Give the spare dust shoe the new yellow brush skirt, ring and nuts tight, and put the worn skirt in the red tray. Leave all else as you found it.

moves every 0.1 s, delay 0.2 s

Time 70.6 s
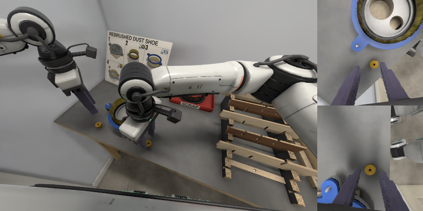C549 R489598291500600500450500413042e564534298 L433584316500600501568500427043e373523270 E505549

L496531496499452500500
L498528498500457500500
L500517499500474500500
hold
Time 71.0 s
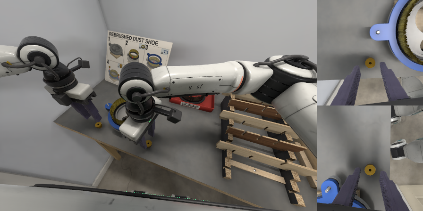C549 R489598291500600500450500413042e564534298 L431597314500600500600500490043e371527268 E505549

L500500500
hold
R500502500 L500502500500497500500
R500512500 L500512501500484500500
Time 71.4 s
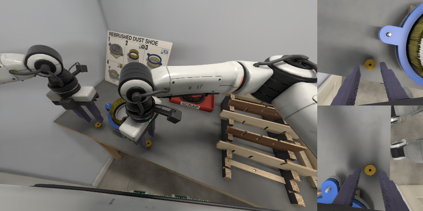C549 R489598291500600500450500413042e564533298 L431598313500600500600500498043e371528268 E505549

R500521500 L500521501500472500500e501502502
R500521500 L500521500500474500500
R500517500 L500516500501482500500
R500512500 L500512499500491500500
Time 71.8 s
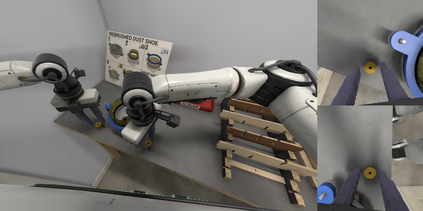C549 R489606291500600500450500413042e564537298 L431606314500600500595500532043e371529268 E505549

R500507501500500500460 L500508500500497500460
R500504500500500500460 L500504500500500500460
R500502500500500500460 L500501500500501500460
R500500500
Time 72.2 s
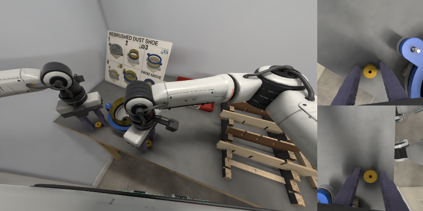C549 R489609291500600500450500413042e564539298 L431609314500600500593500537043e371530269 E505549

R500500500500500500470 L500499500500500500469
hold
hold
L500500500
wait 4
R500483500 L500483500500487500500
R500466500 L500466500500473500500
